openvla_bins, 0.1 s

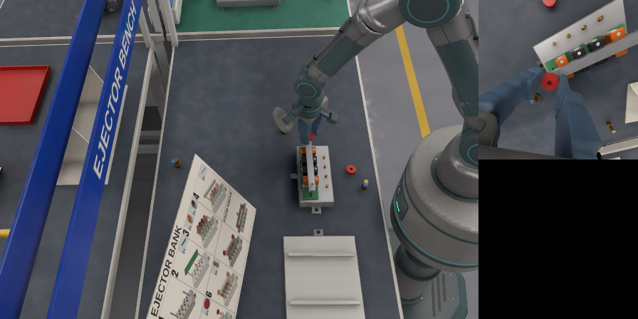R 197 -63 1370, 6 56 83, -69 62 -37, 28. Base. Camera 1227, -6 -56 -83

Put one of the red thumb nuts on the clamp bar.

127 126 130 131 152 164 50 128 128 128
